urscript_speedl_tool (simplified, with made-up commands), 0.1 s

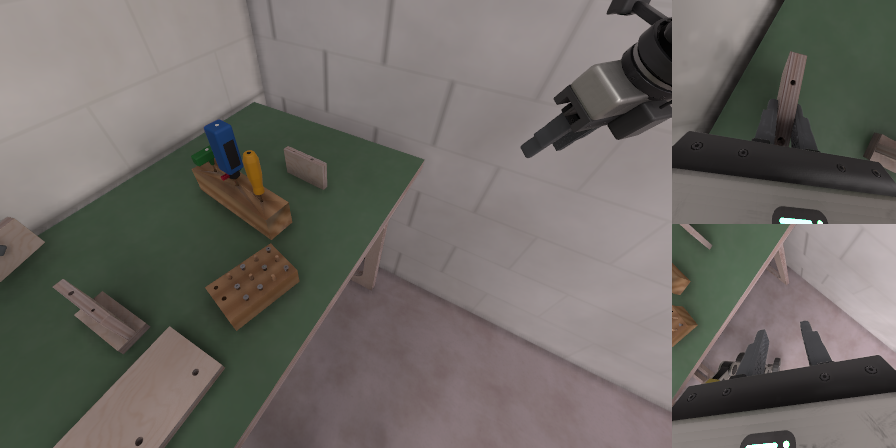R 291 230 338, -13 92 38, 95 0 32, 42. L -659 449 315, 11 87 49, 97 1 -24, 17. Base. Head 0 50. Camera 536, 0 77 64, 100 0 0

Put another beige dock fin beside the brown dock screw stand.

right: speedl(in_tool([0.000, 0.000, 0.000, 0.00, 0.00, 0.00]), a=5)
right: rq_move(157)
left: speedl(in_tool([0.088, 0.182, -0.029, 0.00, 0.00, 0.00]), a=5)
left: rq_move(255)
set_base([0.000, 0.000, 0.00])
set_head([0.00, 0.00])
